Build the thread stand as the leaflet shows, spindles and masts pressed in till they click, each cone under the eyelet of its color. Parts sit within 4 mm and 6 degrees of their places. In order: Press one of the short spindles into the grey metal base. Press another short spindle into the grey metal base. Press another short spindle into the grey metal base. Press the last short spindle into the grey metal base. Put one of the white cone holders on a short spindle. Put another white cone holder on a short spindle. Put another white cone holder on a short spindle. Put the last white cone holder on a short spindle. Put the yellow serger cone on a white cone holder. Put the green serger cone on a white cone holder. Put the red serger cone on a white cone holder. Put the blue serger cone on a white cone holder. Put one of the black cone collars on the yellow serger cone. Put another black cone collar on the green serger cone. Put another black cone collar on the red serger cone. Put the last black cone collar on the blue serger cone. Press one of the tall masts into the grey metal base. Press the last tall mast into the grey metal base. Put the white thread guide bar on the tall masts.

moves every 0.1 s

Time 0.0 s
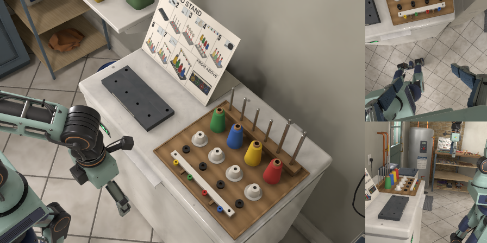C554 R452722356499600500569500428138e367631362

hold
hold
Re499501494
Re499501489
Re499502489
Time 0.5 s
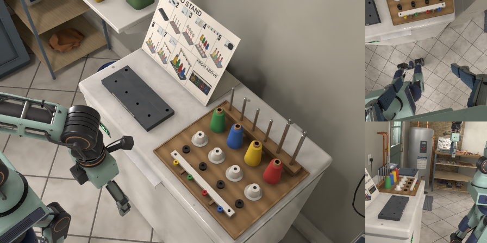C554 R452722356499600500569500428138e367631359

hold
Re500501494
hold
hold
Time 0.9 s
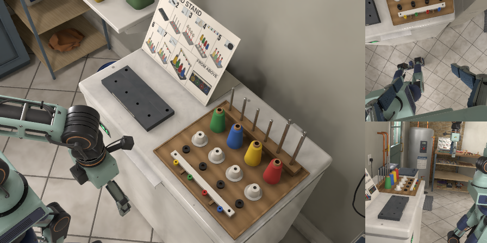C554 R452722356499600500569500428138e367632357

hold
hold
B502497500
B506492500
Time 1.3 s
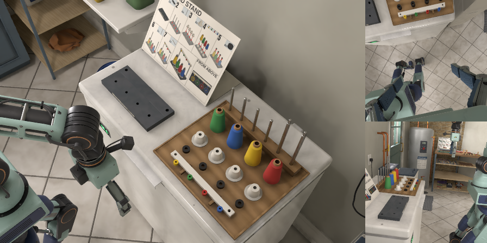C554 R452722356500600500569500428138e367632357

B511485500
B515479500
B518474501
B521470501
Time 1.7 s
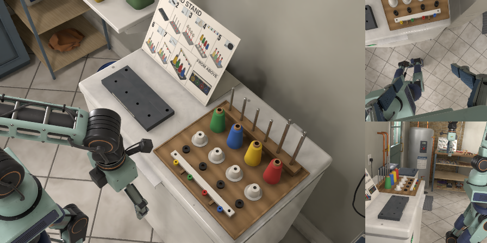C554 R464722354500600500569500428138e377632355

B524467500
B524466500
B524466501
B524467501
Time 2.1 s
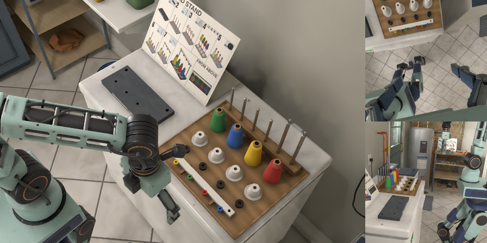C554 R480722351499600500569501428138e395632351

B522469500
B519473500
B516477500
B513483501
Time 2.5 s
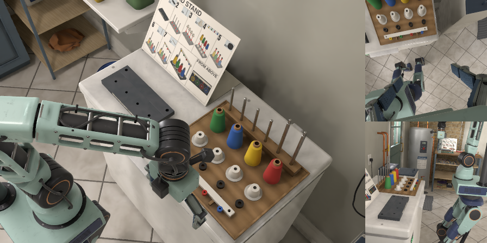C554 R496722348499600500569501428138e410632349

B508489501
B503495500
hold
hold
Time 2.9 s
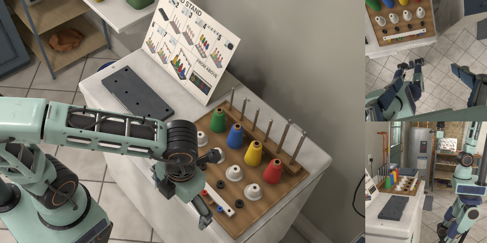C554 R498722348499600500569501428138e413632348

hold
hold
hold
R501492503
R503485507
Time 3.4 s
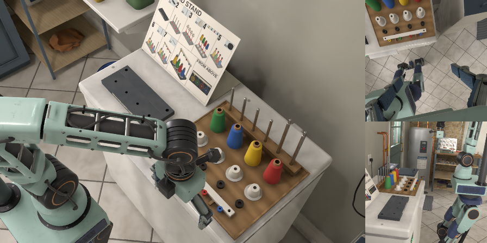C554 R498721348499600500570501428138e413632348

R507486518
R511492531500500500460
R515501541501500499460
R517508546502501499460
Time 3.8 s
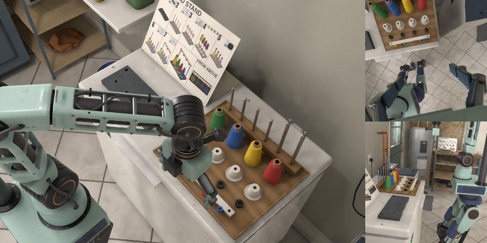C554 R503717360500600500569500428125e417631352

R518511548502501498460
R519511549502500497460
R518510549502501497460
R518510548503501497460
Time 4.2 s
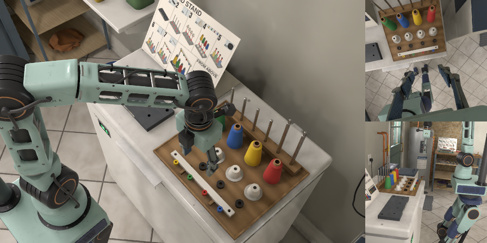C554 R511722381503600502568500427068e425631365

R519511549504501496465
R518511549503501496500
R517510549503501496500
R518510549504502496500
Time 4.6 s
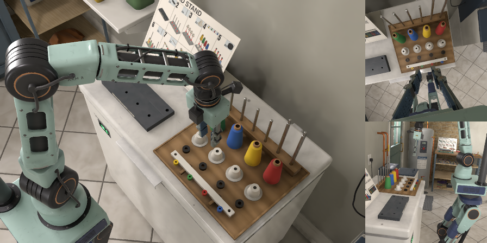C554 R519727402507600506567500426034e432633377

R519510548504502496500
R518510548504501496500e512510530
R518510548504501496500
R518510548503501496500
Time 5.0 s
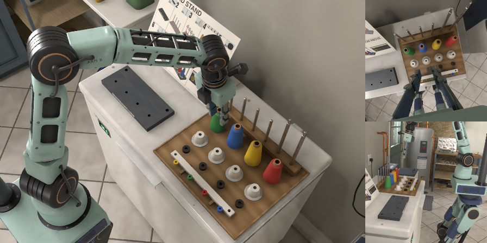C554 R527731424512599511565500424033e438638391

R518510548503501496500
R518510548503501496500
R518510549503501497500
R518511548503501497500
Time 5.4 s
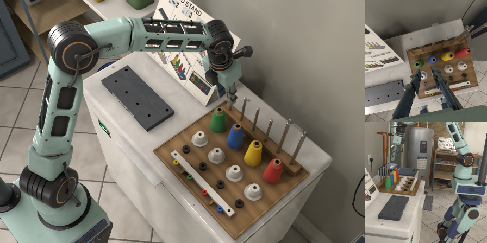C554 R535736445517598513564500423033e444645403

R518511548503501497500
R518511548
R517515541
R514521534502500499500
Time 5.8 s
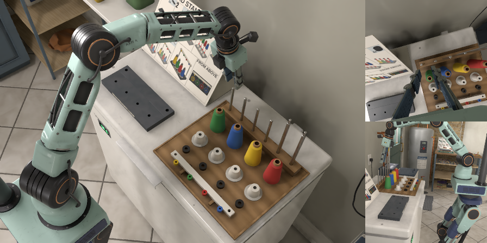C554 R542742465519597515563500422033e453656415

R508522521
R504520509e502510510
R502513502e499505506
R501507500500500499500e499502502
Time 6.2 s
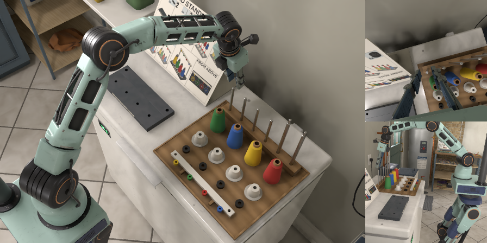C554 R545750471519597516563500422033e455662420

R500502500
hold
R500500500
hold
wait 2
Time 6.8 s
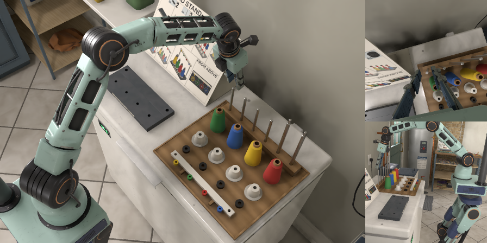C554 R545751471520597516563500422033e455662420

R500507500
R500515500
R499524499
R499530499
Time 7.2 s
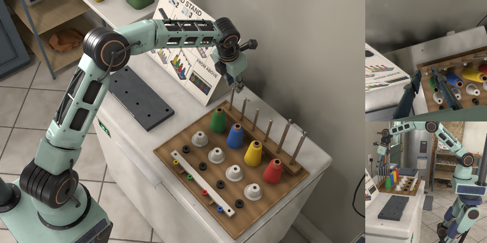C554 R544757471520597516563500422034e456664421

R500531500
R500528500500500500488
R500521499
R500514500500500500469
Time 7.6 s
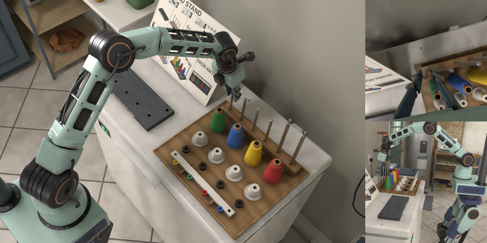C554 R544768471520597516563500422026e458667423

R500507500
R500503500
hold
hold
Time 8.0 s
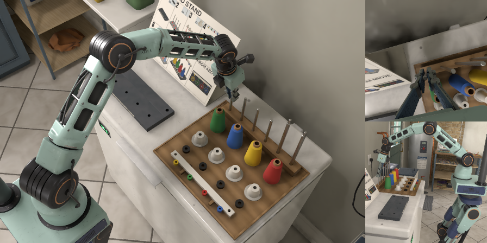C554 R544770471520597516563500422008e458668423

R500492500
R500481500
R500467500
R498460501
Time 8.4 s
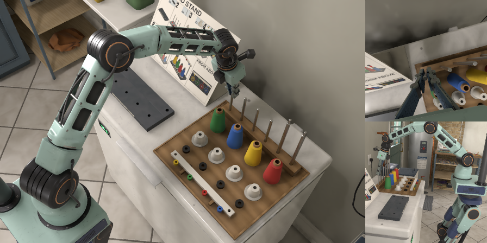C554 R544763471520597516563500422008e457665422

R489464504
R478474508
R465486513e472485501
R456495516e467486503
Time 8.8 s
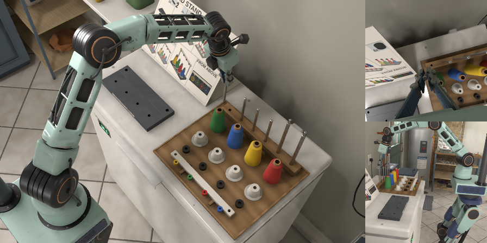C554 R535751474520597516563500422008e449658420

R451500518
R451501518
R452502518
R451502518
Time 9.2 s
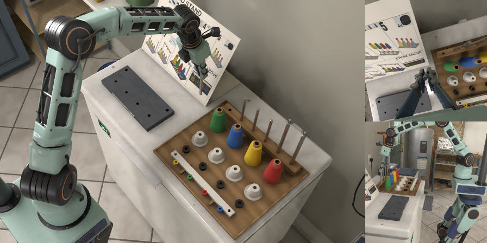C554 R514752482520597516563500422008e435653420

R451501518
R451501518
R450501518
R450502518e472498500
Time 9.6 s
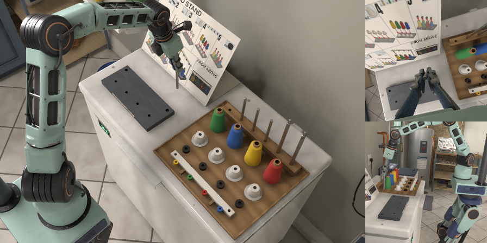C554 R492752490520597516563499422008e423650419

R451502518e472500501
R450502518e474501500
R450501518e475501500
R450501519501500501500e476502501
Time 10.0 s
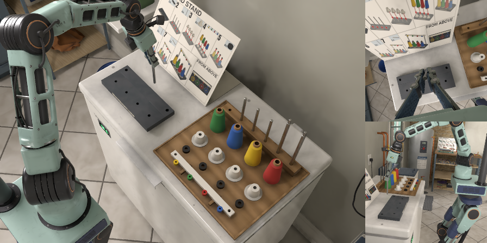C554 R471753497521597516563499422008e411651420

R450502519e477504501
R451502518e478505502
R450501518
R451502518
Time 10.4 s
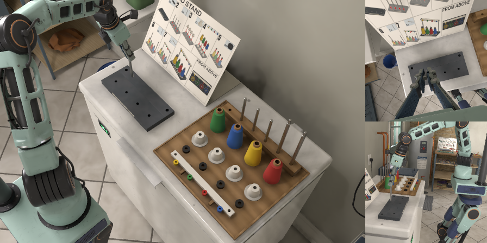C554 R449753506520597516563500422008e401653421

R457509515
R464514513
R478518508
R491519504
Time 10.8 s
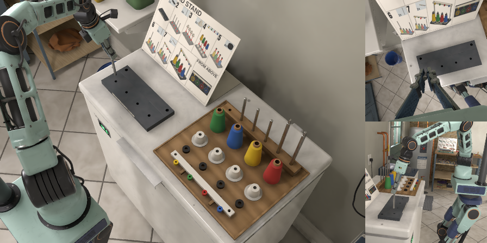C554 R434759511520597516563500422008e394657423

R497514501
R500507500
hold
R500501500
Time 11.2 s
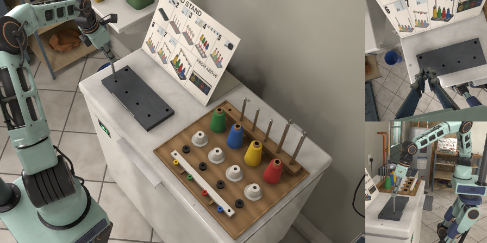C554 R433763511520597516563500422008e394659425

hold
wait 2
R501501498
R502503497
R501504498
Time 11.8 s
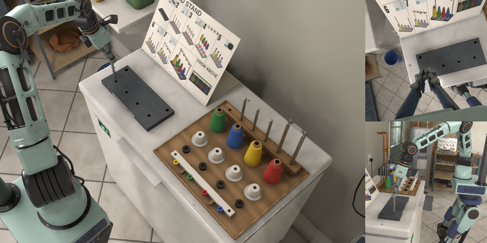C554 R434764511520597517563500422008e394658424

R500505499
R500506499
R500507499
R500506500
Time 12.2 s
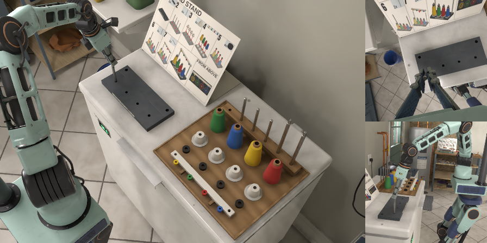C554 R434766510520597516563500422008e394659425

R500506500
R500507500
R500509500
R500510500
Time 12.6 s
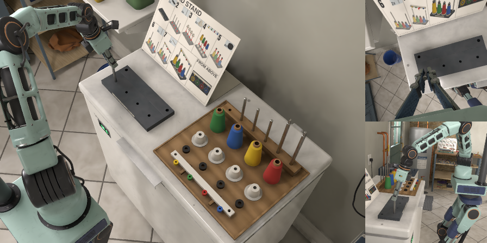C554 R434769510520597516563500422008e394660426

R501510500
R500510500
R500513500
hold
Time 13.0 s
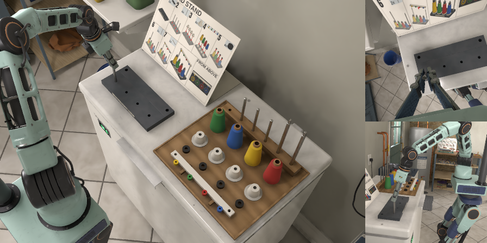C554 R434770511520596517563501422008e394661427

hold
hold
hold
R499506499
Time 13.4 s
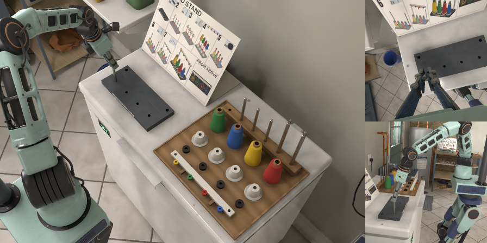C554 R434771511520596517563501422008e394661427

R499502499
R500499500
R500497500
hold
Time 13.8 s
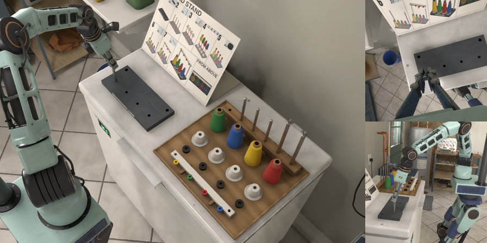C554 R434771511520597516563500422008e394661427

hold
R500499500500500500521
R500500500
hold
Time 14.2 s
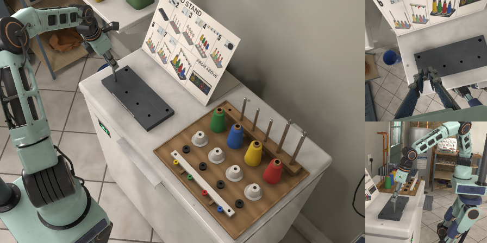C554 R434771511520597516563500422021e394661427

R500499499
R500491499
R500479500
R500464500
